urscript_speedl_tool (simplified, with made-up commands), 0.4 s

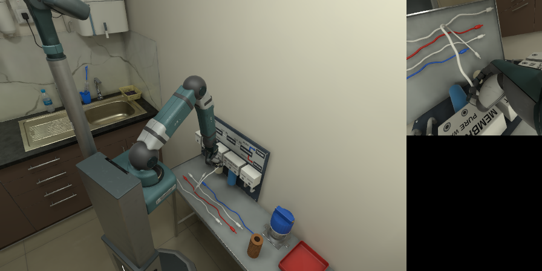R 127 958 985, 69 72 -13, -53 61 59, 0, tips 18 37 106, 19 53 108, 6 43 73. Base. Camera 1933, 1 59 81, 100 -3 0

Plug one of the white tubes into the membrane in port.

speedl(in_tool([-0.023, -0.005, 0.012, 0.00, 0.00, 0.00]), a=5)
rq_move(254)
set_thumb([0.005, 0.027, -0.025])
set_index([0.005, -0.024, -0.025])
set_middle([0.000, 0.000, -0.006])
set_base([0.000, 0.000, 0.000])
